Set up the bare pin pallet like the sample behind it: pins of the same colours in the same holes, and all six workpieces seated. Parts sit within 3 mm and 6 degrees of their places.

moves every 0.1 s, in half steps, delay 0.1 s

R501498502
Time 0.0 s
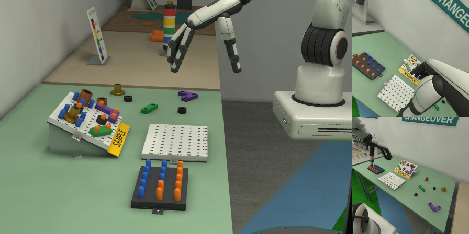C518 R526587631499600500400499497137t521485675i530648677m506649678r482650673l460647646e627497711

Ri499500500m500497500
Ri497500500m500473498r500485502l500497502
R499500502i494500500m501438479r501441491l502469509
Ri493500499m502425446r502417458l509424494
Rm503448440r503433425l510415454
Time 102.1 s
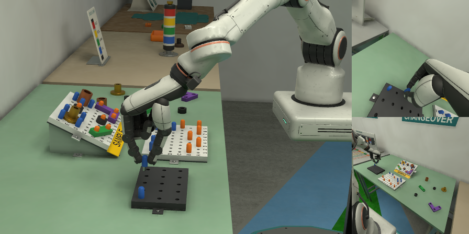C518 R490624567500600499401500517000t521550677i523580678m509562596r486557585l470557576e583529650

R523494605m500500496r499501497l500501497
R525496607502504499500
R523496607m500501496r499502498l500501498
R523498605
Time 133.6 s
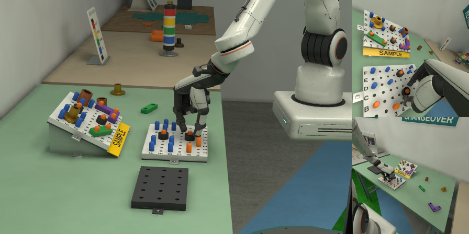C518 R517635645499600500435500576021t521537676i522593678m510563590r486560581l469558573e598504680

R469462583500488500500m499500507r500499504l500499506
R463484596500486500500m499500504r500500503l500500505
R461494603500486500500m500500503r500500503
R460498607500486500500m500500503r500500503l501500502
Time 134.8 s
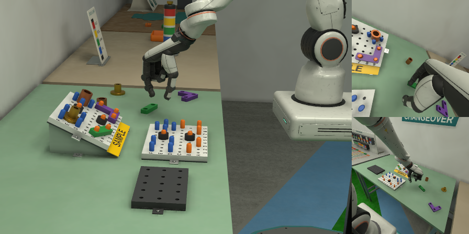C518 R492627708501600499415502553020t521537676i522596678m509561605r486557594l470556585e603499705

R467526584501486502500
R474540565501486502500
R486544540501490502500
R495536515501494502500
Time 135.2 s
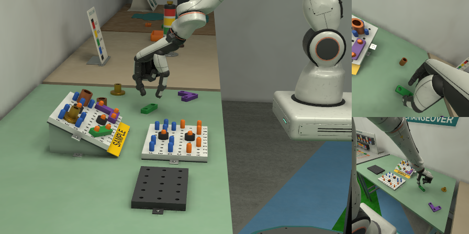C518 R486632723501600499410502544020t521537676i522596678m509561605r486557594l470556585e596501708

R501520504501496502500
R500506500
R500498500
hold
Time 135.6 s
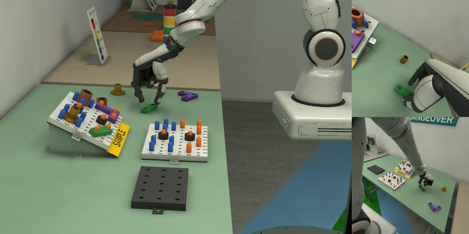C518 R485638726501600500409501541020t521537676i522596678m509561605r486557594l470556585e592502710

R502500501
R504510501500502500500
R504520501
R504522501
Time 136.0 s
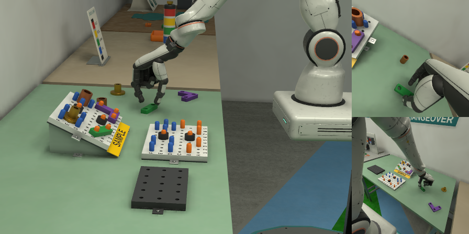C518 R485639726501600500409501542020t521537676i522596678m509561605r486557594l470556585e590503710

R502518501
R502512501
R502506501
R502502501
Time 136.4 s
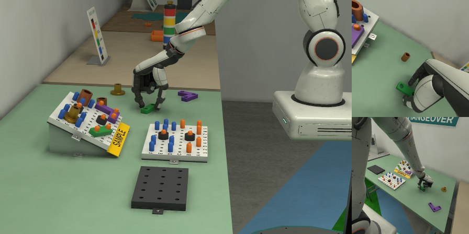C518 R485643726501600500409501542020t521537676i522596678m509561605r486557594l470556585e588504710

hold
hold
hold
R502496501t500504500i500495500
R502494501
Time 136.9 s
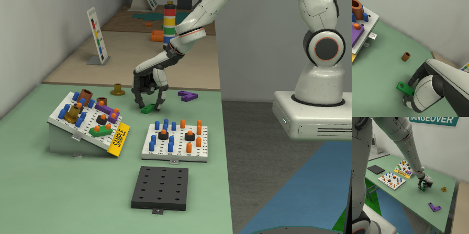C518 R485644726500600500409501542020t521537676i522596678m509561605r486557594l470556585e588504710

Rt500504500i500495500
Rt500503500i500495500
Rt500503500i500494500
Rt500503500i500494500
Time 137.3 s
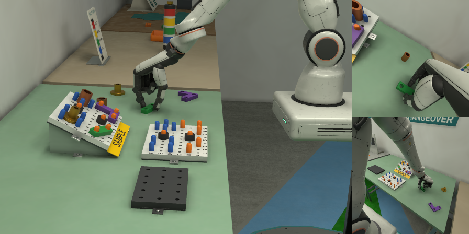C518 R485643726500600500409500542012t521543676i522589678m509561605r486557594l470556585e588504710

Rt500499500i500498499
R500496500t500508498i501491497m500500498r500500498l500500498
R502482501t502517495i503484494m500499495r500500496l501500496
R503464497499502502500t502523493i503480493r500500496
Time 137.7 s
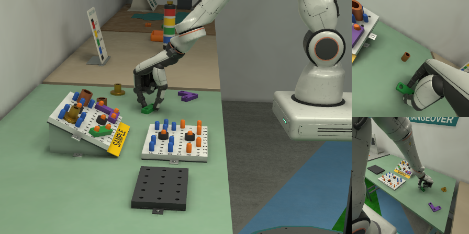C518 R485643726501600500409501542010t521542677i522586678m509562605r486557593l470556584e588503710

R509444476m500500495r500500496l501501496
R518436453500502500500t502522493m500500495r500500496l501501496
R527448429r500500496
R534470412501502498500m500500496r500501496l500501497
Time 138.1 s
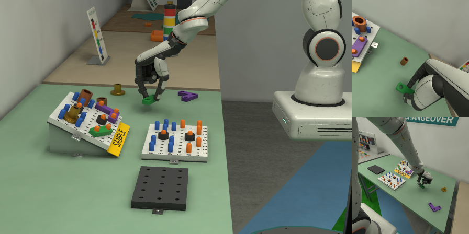C518 R487632721499600500410499543008t521544676i522584677m509561598r486557588l470556579e598500708

R535484402m500500496r499501496l500501497
R536492400
R536496400499502498500m500500496r499501497l500501497
R537498403
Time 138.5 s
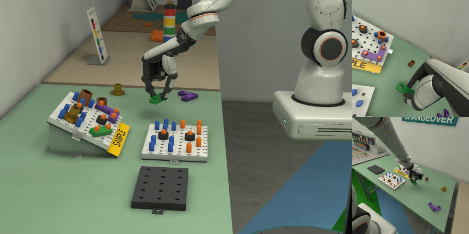C518 R494627701499600501410499544008t521544676i522584677m509561594r486557583l470558575e606498704

R536498400m500501497r500502498l500501498
R535496402
R535496402498502499500m500502498r500502499
R536496400
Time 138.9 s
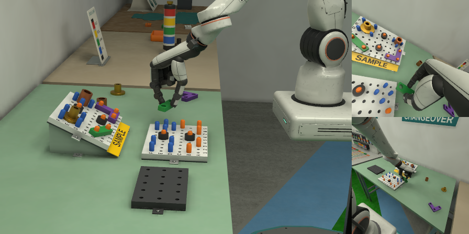C518 R501626679499600501411499545008t521544676i522584677m510562590r486559580l469559573e608498700

R536496398r499502499
R535496402499502498500
R535496402
R536496400
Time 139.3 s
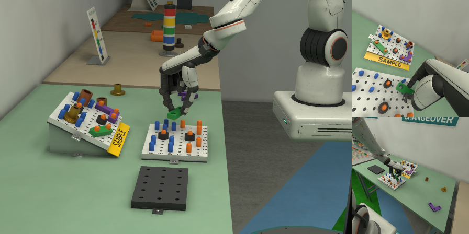C518 R510625655499600501412498547009t521544676i522584677m510564589r485561580l469559573e607499693

R533498401497500497500
R532500405497502497500
R529506415
R525514430498502499500
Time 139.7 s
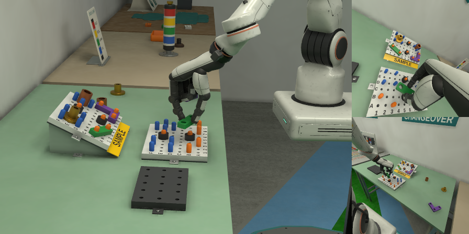C518 R516625637499600501412499548009t521544676i522584677m510564589r485561580l469559573e605501687

R517524457
R508528479
R502518494
hold
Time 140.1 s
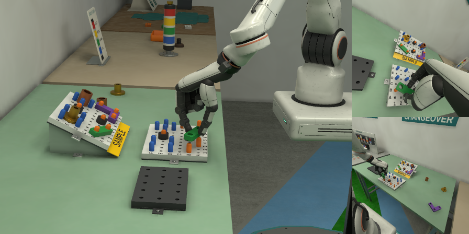C518 R520630626500600501413499549009t521544676i522584677m510564589r485561580l469559573e602503679

R501498502
hold
R501500502
R499504502500502500500
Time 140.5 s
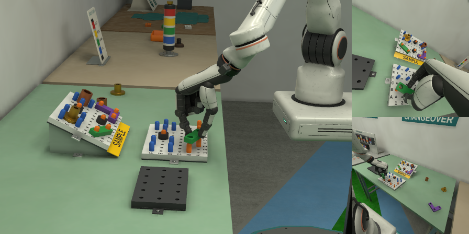C518 R520631625500600500413500549009t521544676i522584677m510564589r485561580l469559573e602504679

R499508504500504500500
R501510504500504500500
R501512502t503522493
R501512502
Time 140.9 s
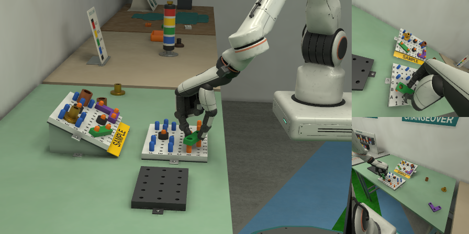C518 R520633626500600500414500551009t521544676i522584677m510564589r485561580l469559573e600504677

R499510502
hold
R501500502
hold
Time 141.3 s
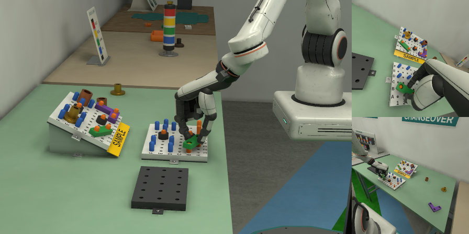C518 R519635626500600500414500551009t522544676i522584677m510564589r485561580l469559573e600505677

hold
R502506501
R502512501
R501514502
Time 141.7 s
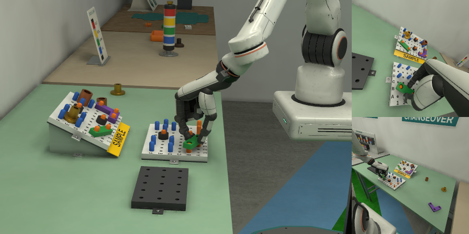C518 R520635626500600500414500551009t522544676i522584677m510564589r485561580l469559573e600505676

R499512502t502517495i502486496
R499510502t501506499i501495499
R501506502t500499500i500501500
Rt500498500
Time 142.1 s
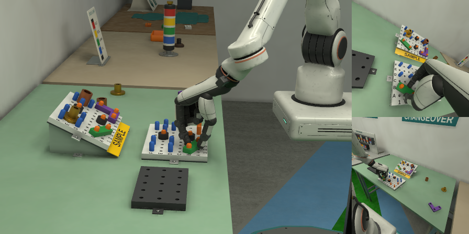C518 R519638626500600500414500551010t521544676i522586678m510564589r485561580l469559573e598506675

R501502502t500498500i500501499
Rt500498500i499501499
R501496502t500497500i499503500
R501480502
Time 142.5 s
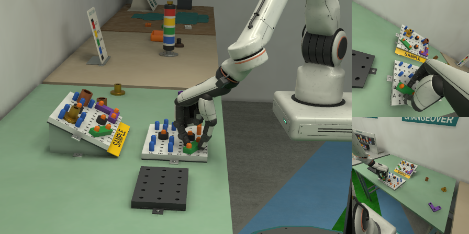C518 R519639626500600500414500551014t521541676i522587677m510564589r485561580l469559573e598506675

R500460506500502500500i500503500m500500503r500499502l500499502
R500444527500510500500t501500500i500503500m500496506r500499505l500499504
R500444556500520500500t500501500i500503500m499500508r501498505l500498504
R502460586500528500500m499500505r500498509l501498507
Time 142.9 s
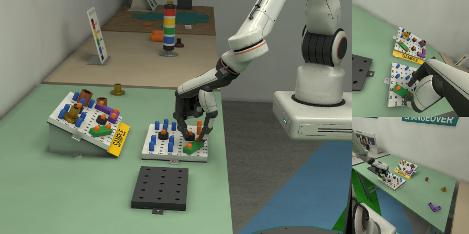C518 R519630630500600500417500555017t522539676i522592677m510561593r486560583l468558576e602503682

R501482602500532500500m499503507l501498506
R500494613500534500500r500499507l501501504
R499498615502534499500m500500503r500500503l501500502
R500500613502534499500m500500503r500500502l501500502
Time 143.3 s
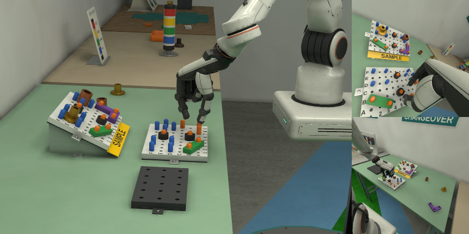C518 R519626649500600499430501571018t521540676i522594678m509564600r486558591l469556582e605500689

R499500615502534501500
R500500613502534501500m500500503l500499502
R501500611504534499500
R501500611504532499500m500499502
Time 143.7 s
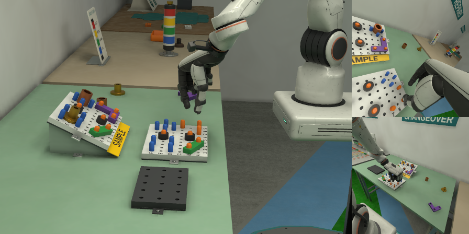C518 R519626675500600498452501588018t521540676i522594678m509563604r486557594l469556584e607498696

R499500615504534501500
R500500613502534501500l501500500
R500500613502534501500
R500500613504534501500
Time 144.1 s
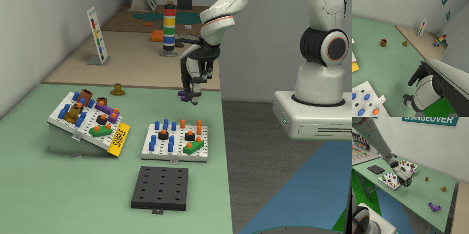C518 R519626697500600498472502596017t521540676i522594678m509562605r486557594l469555585e608498700

R501500611504534499500
R500500613504534499500
R499500610504534501500
R499500610504534501500
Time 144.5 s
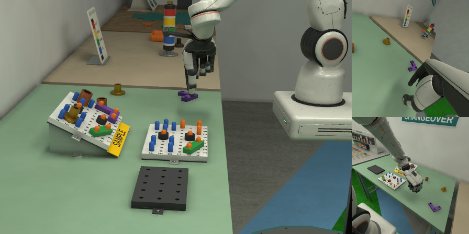C518 R519626721500600498497502600017t521540676i522594678m509562605r486557594l470555585e605498703

R499500615504534499500
R500500613504534499500
R500500613504534501500
R500506613504534501500
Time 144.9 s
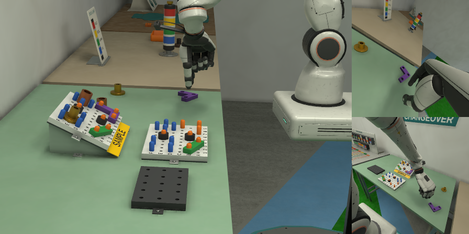C518 R519626744500600499522501598017t521540676i522594678m509562605r486558594l470555585e599500708

R499514608502534499500
R498530591502534499500
R500542569504532501500
R501546540504526501500
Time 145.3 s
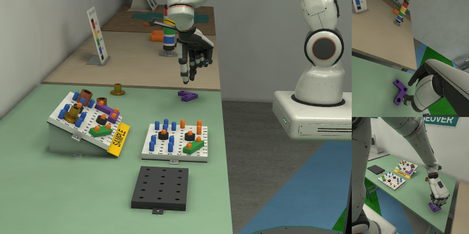C518 R519631768500600498548501588017t521540676i522594678m509562605r486558594l470555585e586505717

R501540517504520501500
R501524504
R502508501502504501500
hold
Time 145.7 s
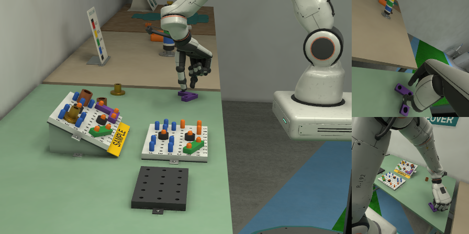C518 R519638772500600500558500581017t521540676i522594678m509562605r486558594l470555585e580508719

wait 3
Rm499500501
R501498498
hold
hold
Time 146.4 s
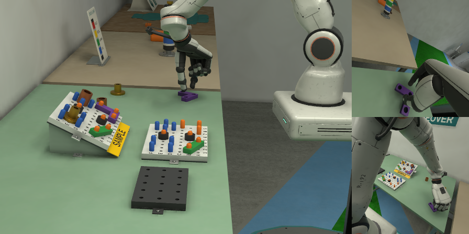C518 R519638772500600500559500581017t521540676i522594678m508562606r486558594l470555585e580508719

hold
R501502504i501500500
R499504510m499500500
R500512508
R501518502
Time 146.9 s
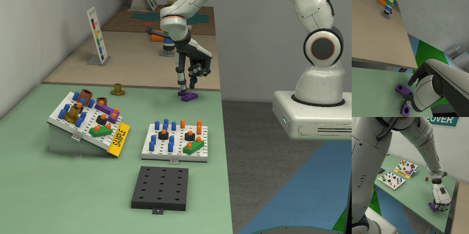C518 R519638773500600500559500581017t521540676i523594678m508562606r486558594l470555585e580509719

R502520501m499500500
R502516501
R502512501m499500500
R502508499i501500500m499500500
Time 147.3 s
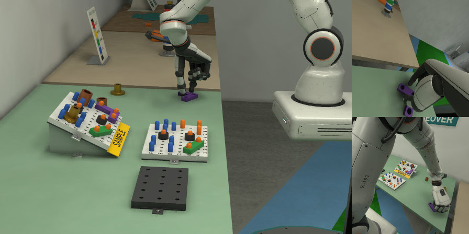C518 R518643773500600500559500581017t521540676i523594678m507562606r486558594l470555585e577510720

hold
Rm499500500
R502498501m499500500
Rm499500500
Rt500501500i500501500
R502496501t500504500i500499500
R502494501
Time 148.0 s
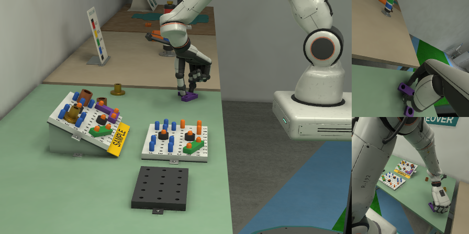C518 R519644773500600500558500581016t521540676i525593678m506562606r486558594l470555585e577510720

Rt500503500i500499500m499500500
Rt500503500i500499500
Ri501499500m499500500
Rt500503500m499500500
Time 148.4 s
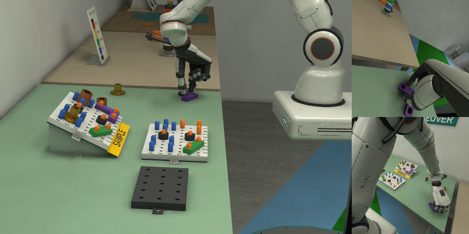C518 R519643774500600500558500581012t521544676i526592678m505562606r486558594l470555585e577510720

Rt500503500m499500500
R501496498t500503500i499499500
R501480498500498500500t500499500i498504500m501500500
R502458492500496500500t501509497i499493497m502500498r500500498l500500498
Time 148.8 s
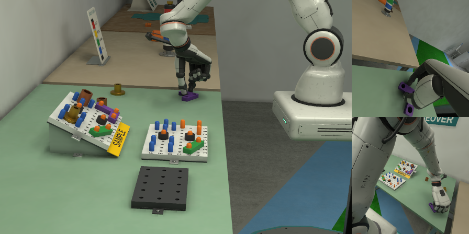C518 R519643773500600500559500581009t522547676i527592678m504562606r486558594l470555585e577510720

R503440468500490500500t502520493i501481494m502499495r500500496l501500496
R502436438500486500500t503527490i502474491r500500496
R501450413500484500500t498491503i496511503m501500503r500500502l500500502
R502470394501484498500t498488505i495512504r500500504
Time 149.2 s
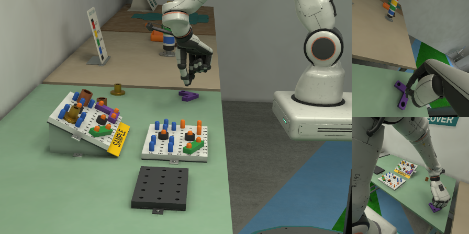C518 R518632767499600500553500585000t523562671i527578673m507561601r486557590l470555581e586505716

R502486386499486498500t499491505i496509504
R502494388498486499500t500500502m501501501
R502498401498486499500t500505500i500497500
R501498442t500506500i500495500
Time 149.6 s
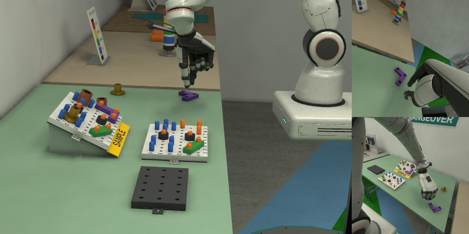C518 R519628744500600501543499590003t521552677i523590678m508561606r486557594l469555585e592502707

Rt500505500i500495500m499500500
Rt500504500i500495500
Rt500503500i500495500
Ri500495500
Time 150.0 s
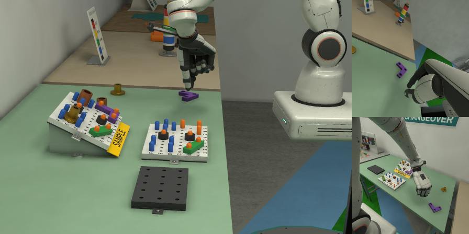C518 R518627736500600501540499592000t521559677i523583678m508562606r486557594l469555585e593502706

R501490502500500500500t500489500i500503500
R503478505500502500500t500483500i498510500m501500500
R503476526500506500500t500481500i498514500
R502488557500510500500
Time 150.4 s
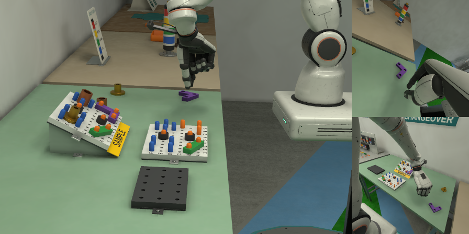C518 R519625737500600501541499591007t521547677i523587678m508562606r486557594l469555585e594501706

R503504582500512500500
R501518594500512500500
R504526593500512500500i500501500
R502532590502512501500
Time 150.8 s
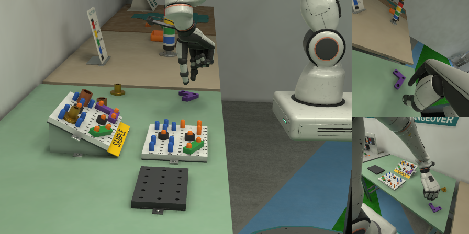C518 R519626755501600500549500587019t521539677i522594678m509562606r486557594l470555585e590503712

R503534580502512501500
R503536566502512501500
R503536547502510501500
R502534521502508501500
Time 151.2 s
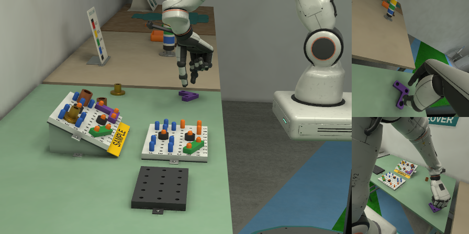C518 R520634771501600499556501583019t521538677i522594678m509562606r486557594l470555585e583507718

R500526506
R502512501502502501500
R502500501m499500499
hold
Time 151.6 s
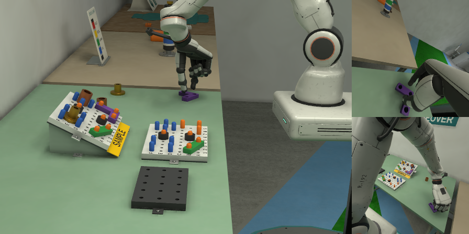C518 R519639773501600499559500581019t521538677i522594678m509562606r486557594l470555585e580509720

hold
R501500504i500501500
R499504510
R500512508500502500500i501500500m499499500
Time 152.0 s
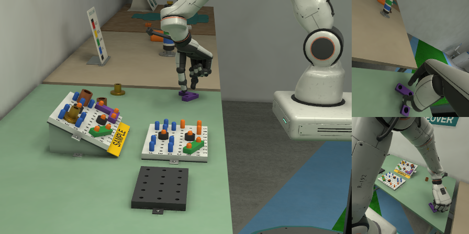C518 R519639774500600500559500581019t521538677i522594678m508562605r486557594l470555585e580509720

R501518502
R501518498
R501514498i500501500m499500500
R502510501
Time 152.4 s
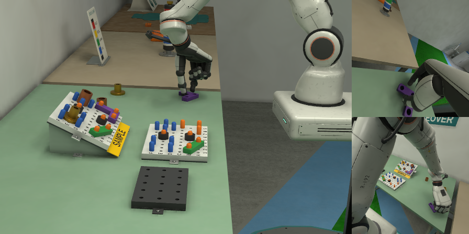C518 R519642774501600500560500580019t521538677i524594678m507562606r486557594l470555585e578510721

R502506501i501501500
hold
hold
Ri499500500
Ri498500500m499500500
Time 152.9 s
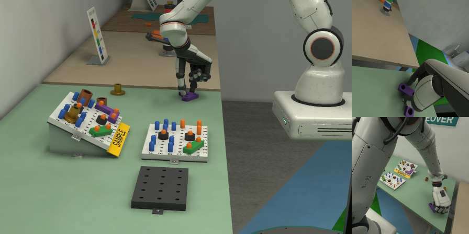C518 R519644774501600500560500580019t521538677i525594678m506562606r486557594l470555585e577511721

Rt500504500m500500499
R502500499502500499500t500506500i499497500m501500500
R501500498505500497500t500506500i499496500
Rt500506500i499496500
R502500501t500506500i499495500
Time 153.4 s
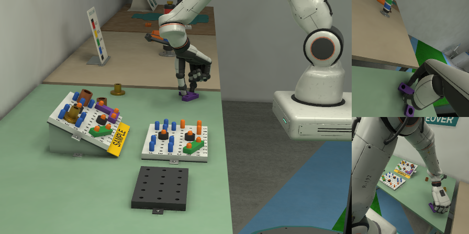C518 R519644774501600502559498580012t521543677i523591678m507562605r486557594l470555585e576511721

Rt500507500i499495500m501500500
Rt500503499i499498499
Rt501513496i501489496m501500498r500500498l501500498
Rt503524491i503478492m501499495r500500496l501501496
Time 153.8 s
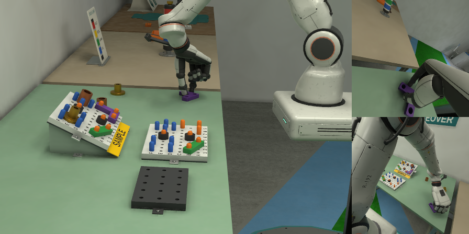C518 R519644774502600502560498580009t521546677i522589678m509562605r486557593l470555584e576511721

Rt503531488i504471489r500500496
Rt503530489m500500495r500500496l501501496
Rm500500495r500500496l501501497
Rr500500496l501501497
